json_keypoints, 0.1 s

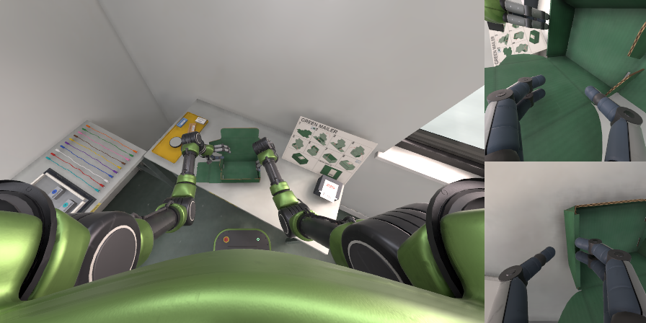R 507 -127 97, 0 17 -99, -1 99 17, 30, tips 0 -24 145, 12 23 146, -12 23 146. L 580 101 142, 18 -80 -57, -12 56 -82, 60, tips 0 39 145, 12 -38 147, -12 -38 147. Base. Head 0 62. Camera 91 1 965, 47 0 -88, 0 -100 0
{"right": {"points": [507.7, -147.6, 215.0, 507.8, -151.8, 92.5, 507.1, -102.6, 101.0], "thumb": [0.0, -24.0, 145.0], "index": [11.5, 23.3, 146.4], "middle": [-11.5, 23.0, 146.3]}, "left": {"points": [559.0, 197.3, 210.4, 575.7, 123.4, 109.1, 585.2, 78.6, 175.3], "thumb": [0.0, 39.4, 145.3], "index": [11.5, -38.0, 146.8], "middle": [-11.5, -38.3, 146.7]}, "base": [0.0, 0.0, 0.000], "head": [-0.004, 1.083]}

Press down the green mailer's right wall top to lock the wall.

{"right": {"points": [508.2, -144.7, 200.3, 508.3, -153.7, 77.8, 508.0, -101.3, 85.4], "thumb": [0.0, -24.1, 144.9], "index": [11.5, 24.9, 148.6], "middle": [-11.5, 26.6, 148.6]}, "left": {"points": [561.6, 197.0, 208.1, 578.1, 123.0, 106.8, 587.7, 78.4, 172.7], "thumb": [0.0, 39.1, 145.3], "index": [11.5, -38.5, 147.0], "middle": [-11.5, -37.7, 146.3]}}
